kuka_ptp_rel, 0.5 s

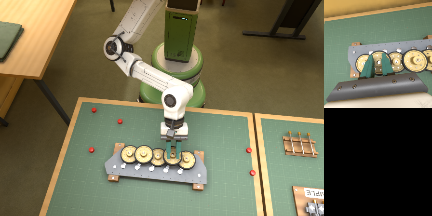R joints -127 -47 74 114 14 -74 -122, 860 102 111, 59 11 -80, 19 -98 0, 23. Torso joints 572. Base. Camera 1162 107 949, -50 -9 -86, -20 98 1

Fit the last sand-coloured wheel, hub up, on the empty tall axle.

PTP_REL {A1 0.22, A2 0.59, A3 -0.93, A4 -1.57, A5 -0.90, A6 1.62, A7 0.11}
GRIP(0.0)
